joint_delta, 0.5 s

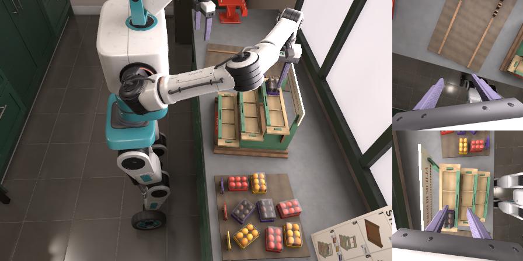R joints 114 14 -107 70 -65 90 -22, 530 -80 1082, -1 -2 -100, -96 28 0, 57. L joints 91 82 -77 127 99 -101 66, 330 350 1029, 0 0 -100, 34 -94 0, 86. Torso joints 397. Base. Camera 117 -841 1816, 11 60 -79, 99 -13 4

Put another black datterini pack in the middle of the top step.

R546687438744489482683509 L499500499501499501500500 B500500500
